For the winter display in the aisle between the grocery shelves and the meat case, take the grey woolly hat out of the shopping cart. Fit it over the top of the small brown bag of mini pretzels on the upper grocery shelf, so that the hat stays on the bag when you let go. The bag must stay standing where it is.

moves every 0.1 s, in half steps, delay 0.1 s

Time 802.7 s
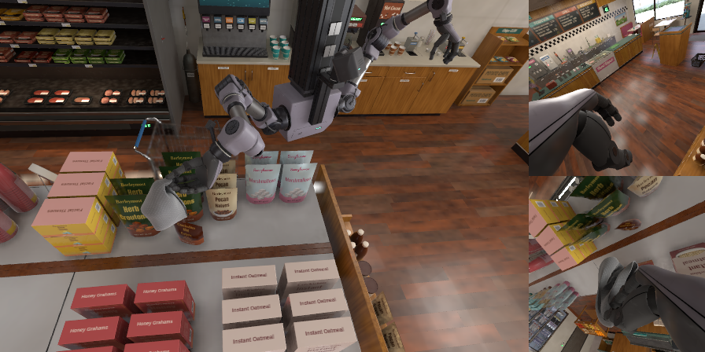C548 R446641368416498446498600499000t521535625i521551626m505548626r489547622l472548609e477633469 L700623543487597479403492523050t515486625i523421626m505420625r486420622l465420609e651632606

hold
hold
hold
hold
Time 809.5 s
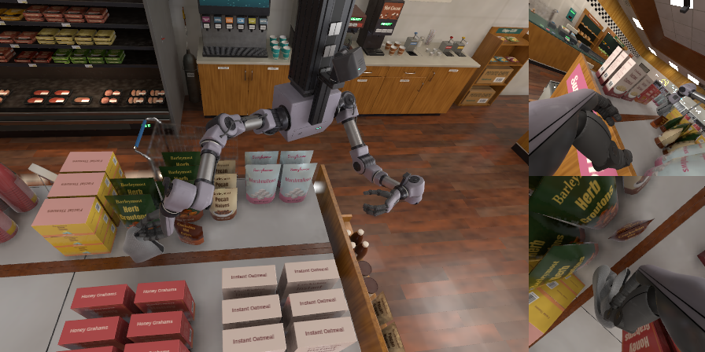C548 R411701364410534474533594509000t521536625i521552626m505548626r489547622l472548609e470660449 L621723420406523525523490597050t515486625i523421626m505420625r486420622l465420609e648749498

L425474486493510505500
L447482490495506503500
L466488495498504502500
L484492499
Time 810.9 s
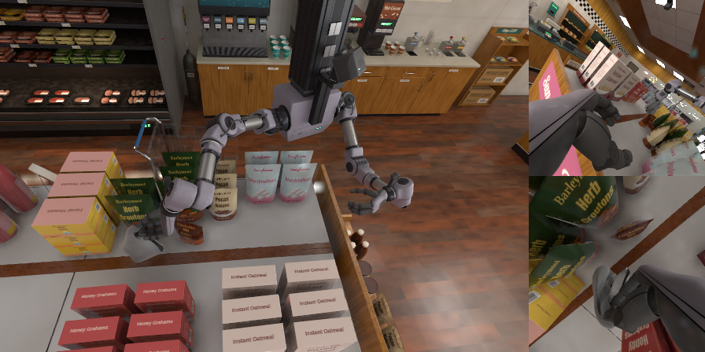C548 R412699364409533473532594509000t521536625i521552626m505548626r489547622l472548609e470660449 L605717418407521531530495595050t515486625i523421626m505420625r486420622l465420609e637746492

R523444499496498507500
R525436499496498509500
R528432502497496512500
R532428503497496512500
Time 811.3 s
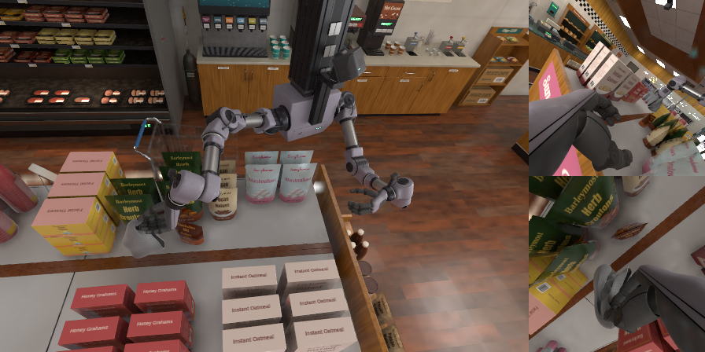C548 R417686364408526471525597508000t521536625i521552626m505548626r489547622l472548609e471653452 L605717418407521531530495595050t515486625i523421626m505420625r486420622l465420609e637746492

R536428506495498511500
R540424507495498513500
R543426509495496513500
R545424512495496515500
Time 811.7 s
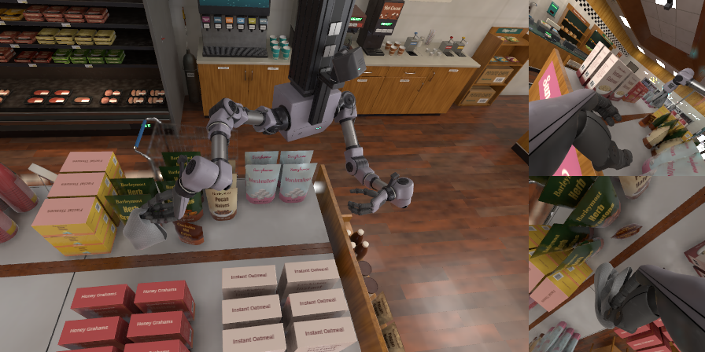C548 R425670365407517468516599505000t521536625i521552626m505548626r489547622l472548609e474646457 L605717418407521531530495595050t515486625i523421626m505420625r486420622l465420609e637746492

R545422512495496515500
R545424512495498513500
R541430509495498513500
R535442508497498512500
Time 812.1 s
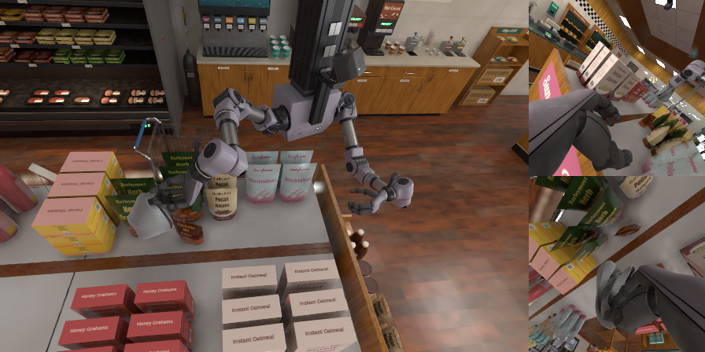C548 R433655368407507465507600502000t521536625i521552626m505548626r489547622l472548609e477640460 L605717418407521531530495595050t515486625i523421626m505420625r486420622l465420609e637746492

R523460505498498508500
R516474503499498506500
R508486502
hold
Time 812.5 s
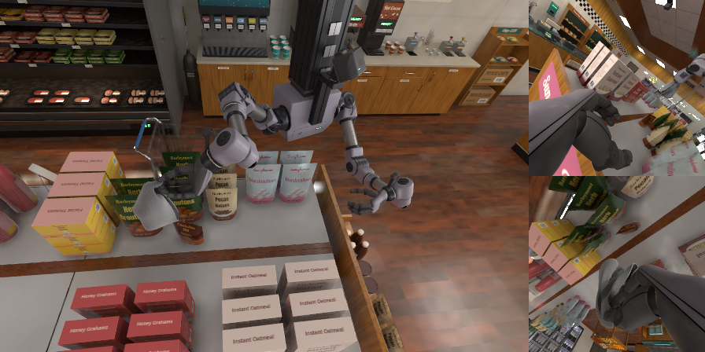C548 R439645369407500464500600500000t521536625i521552626m505547626r489547622l472548609e481636462 L605717418407521531530495595050t515486625i523421626m505420625r486420622l465420609e637746492

hold
hold
hold
hold
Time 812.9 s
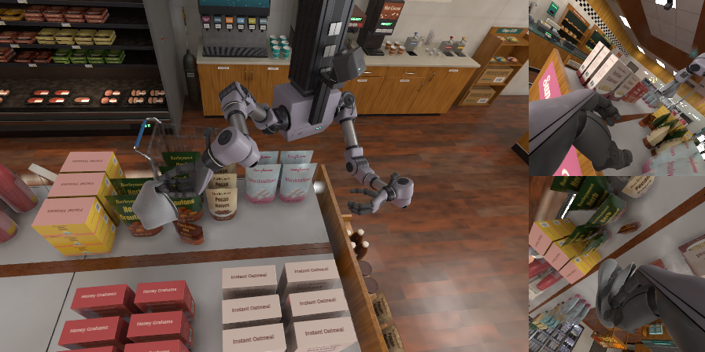C548 R439645369407500463500600500000t521536625i521552626m505547626r489547622l472548609e481636462 L605717418407521531530495595050t515486625i523421626m505420625r486420622l465420609e637746492

hold
R498500502
hold
R500500500
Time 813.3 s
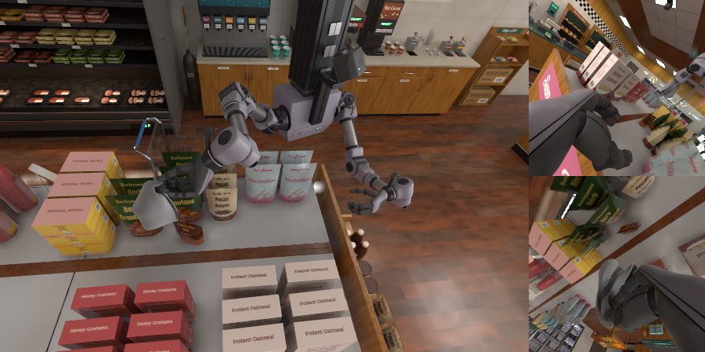C548 R439645369407500463500600500000t522536625i521552626m505547626r489547622l472548609e481636462 L605717418407521531530495595050t515486625i523421626m505420625r486420622l465420609e637746492

hold
hold
B500501499
B502505495
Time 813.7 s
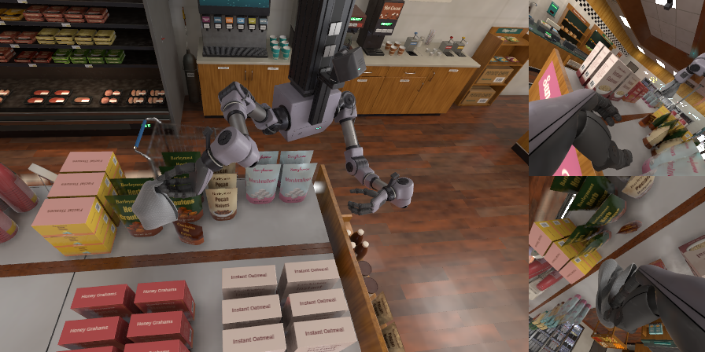C548 R439645369407500463500600500000t521536625i521552626m505547626r489547622l472548609e481636462 L605717418407521531530495595050t515486625i523421626m505420625r486420622l465420609e637746492

B506513487
B510521478
B513529471
B517537464
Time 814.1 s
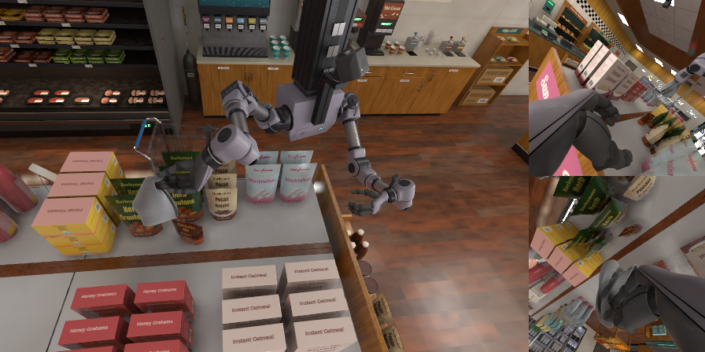C548 R438645374406500467500600500000t522536625i521552626m505547626r489547622l472548609e483636465 L606717417408521534534495594050t515486625i523421626m505420625r486420622l465420609e640746490

B521543457
B524549451
B526554446
B528558441
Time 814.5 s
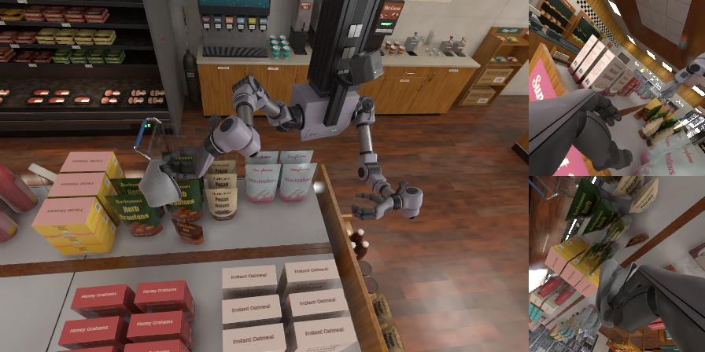C548 R438645390402500478500600500000t521536625i521552626m505547626r489547622l472548609e494636475 L609717412413521545545495589050t515486625i523421626m505420625r486420622l465420609e652746481

B530560439
B531562437
B532564435
B532564435
